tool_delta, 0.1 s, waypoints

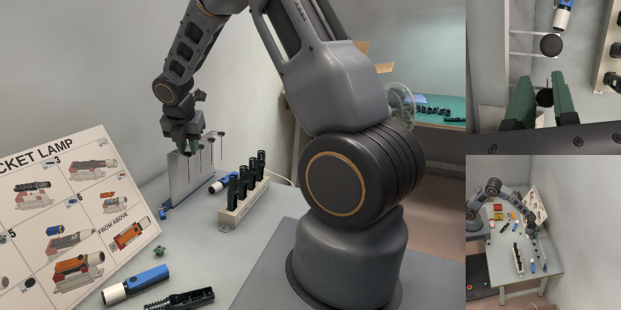R -116 303 756, 8 93 37, 98 1 -22, 22. Base. Camera 490, 0 40 92, 100 0 0

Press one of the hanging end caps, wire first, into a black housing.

R499504500500501500495 B500500500
